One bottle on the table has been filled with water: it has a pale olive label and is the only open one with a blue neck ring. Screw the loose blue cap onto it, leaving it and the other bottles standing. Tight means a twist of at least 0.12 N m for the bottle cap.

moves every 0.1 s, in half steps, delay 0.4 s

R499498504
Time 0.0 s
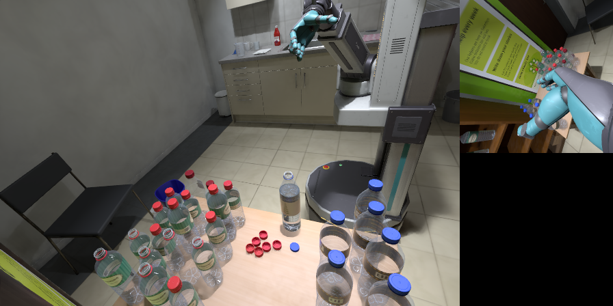C533 R554525419513515402410543494093t515490622i521603619m504605623r487605619l472601598e588524483

hold
Ri501500500r500493502l500498501
Ri502500500m501500500r500464501l501481507
Rm502500500r501442485l504457503
Rm502500500r503440464l509440482
Ri501500500r504463462l509453467
Rr503485473
Rl502495488
R499500502r500499495l502498494
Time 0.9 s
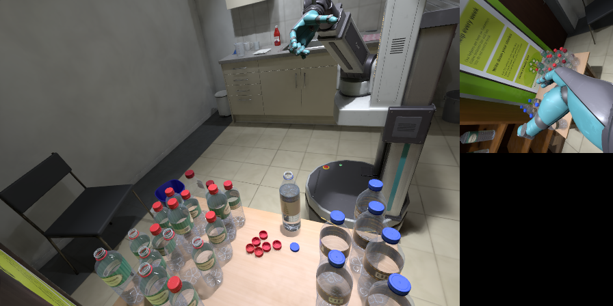C533 R554525419513515402410543494093t515490622i523603619m505605623r487557614l474569605e588524483

R493508496505498503500t500504500i500497501m500496500r500500497
R484524486512496507500t500507500i500494502m500493500
R470542473524492512500t500510500i500491503m500490500
R461558463535490515500t500511500i500492502m500489500
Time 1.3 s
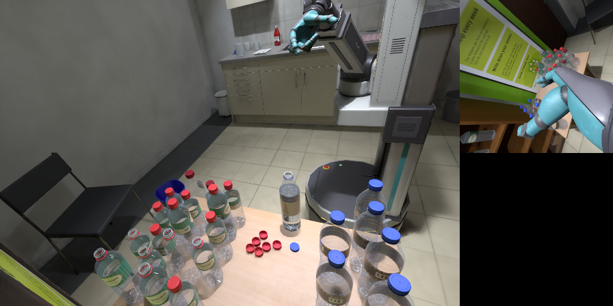C533 R554525419513515402410543494093t515490622i524603619m506605623r491532580l481534574e588525483

R454570455540488518500t500511500i500491502m500489500
R454572453541488520500t500511500i500491501m500489500
R454572455543488519500t500510500i500490501m500489500
R454572455543488519500t500507500i500490500m500490500
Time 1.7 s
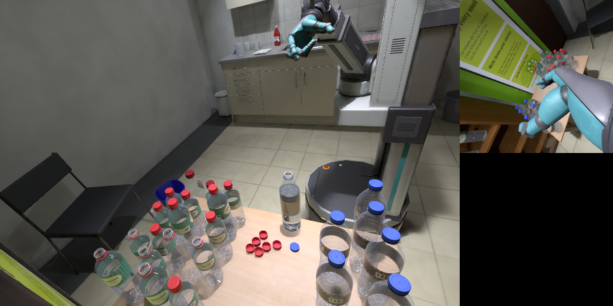C533 R550532414516528405407537496082t515499622i524596621m506596623r491532578l482532571e582526476

R454572453541488520500t500506500i500495500m500495500
R455572452541488520500t500505500i500497500m500496500
R455572450543488521500t500499500m500498500
R455572452543488521500t500507498i499492499m500492498r500499498l501500499
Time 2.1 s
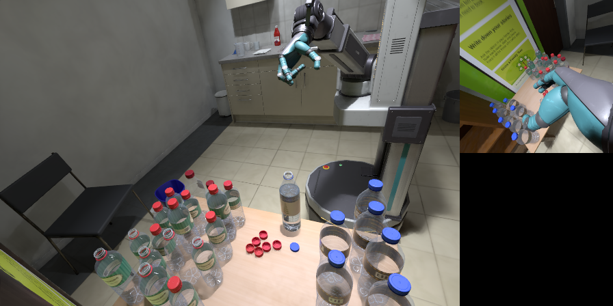C533 R540549404518558420403525496056t515512622i524584623m506582623r491532578l482532571e573529460

R455574450541488520500t500497500i500499500m501500500r500499500l500501500
R457574450541488520500t500501500i500499500m500502500
R463564458536490517500t500506499i500497500m500499500r500500499l501500500
R473542472525494514500t501519496i499489499m499491498r500499496l501499497
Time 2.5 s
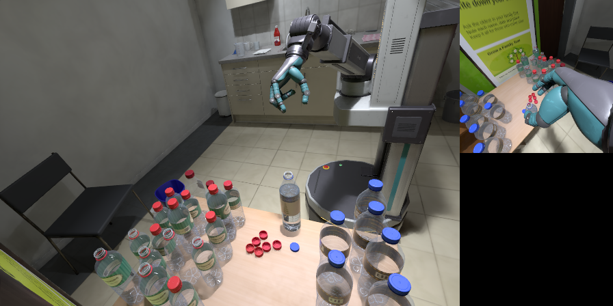C533 R530565394514581444401512493047t515516622i524579623m506577623r491532578l482532570e565535441

R483526484515496508500t500501500i501500500m500500501r500501500l500500501
R490514493507498504500t500493501i501505500m500505501r500500501
hold
R499500502501500502500i500503500
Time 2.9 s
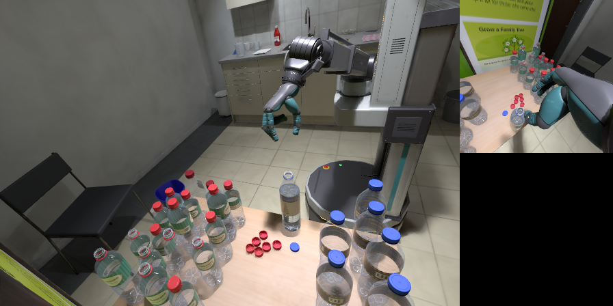C533 R522580384507595469401503486038t515521621i523574623m506575622r492531578l482532570e560542425

Rl501500500
hold
hold
hold
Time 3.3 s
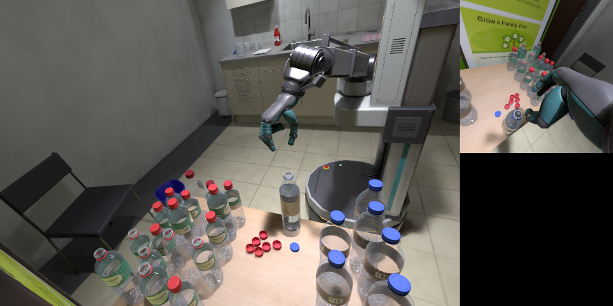C533 R520583383504596474401500485043t515519621i524577623m506577623r492531578l481532571e559544422

hold
R499496504
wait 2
R498500501
R499514490504496499500
R501532473510492499500
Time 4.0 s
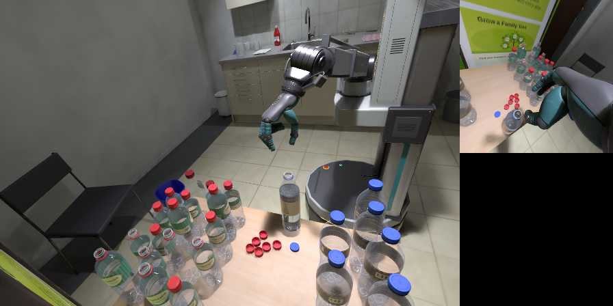C533 R520583383504597474401500485044t515518621i524577623m506577623r492531578l482532570e560544422

R500552456517488501500
R499570444519484503500
R498580442519482503500
R497582445518480503500
R496584449516480506500
